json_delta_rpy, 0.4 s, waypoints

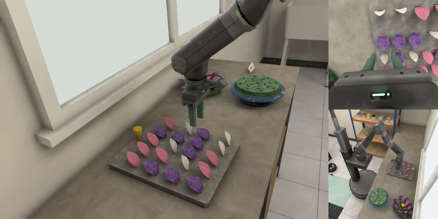R 591 -88 93, 0 0 -100, 4 100 0, 45. Base. Camera 302 566 547, 46 -73 -50, -87 -49 -8

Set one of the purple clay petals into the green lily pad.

{"arm": {"position": {"x": -5.7, "y": 1.1, "z": -39.0}}, "base": {"forward": 0.1, "left": 0.0, "turn_left": 0.0}}
